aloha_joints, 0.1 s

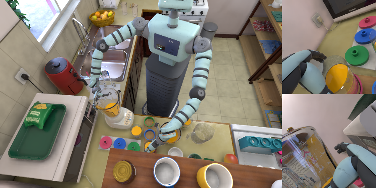R joints 74 49 -120 59 -86 -76 -43, 588 -192 1142, -3 100 4, 99 2 14, 81, tips 13 -31 89, 18 110 90, 3 110 91. L joints 62 32 -50 41 87 -53 17, 668 212 1027, -4 -16 -99, -98 22 0, 81, tips 12 19 98, 18 -99 99, 4 -98 100. Torso joints 417. Base. Camera 857 306 2026, -43 -30 -85, -51 86 -5
[1.083, 0.555, -0.866, 0.713, 1.516, -0.929, 0.294, 1.00, 0.012, 0.019, 0.098, 0.018, -0.099, 0.099, 0.004, -0.098, 0.100, 1.292, 0.850, -2.091, 1.027, -1.493, -1.328, -0.755, 1.00, 0.013, -0.031, 0.089, 0.018, 0.110, 0.090, 0.003, 0.110, 0.091, 0.417, 0.000, 0.000, 0.000]

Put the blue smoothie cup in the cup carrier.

[1.087, 0.568, -0.866, 0.737, 1.515, -0.946, 0.318, 1.00, 0.013, 0.019, 0.098, 0.018, -0.099, 0.099, 0.004, -0.098, 0.100, 1.292, 0.850, -2.091, 1.027, -1.493, -1.328, -0.755, 1.00, 0.013, -0.031, 0.089, 0.018, 0.110, 0.090, 0.003, 0.111, 0.091, 0.417, 0.000, 0.000, 0.000]
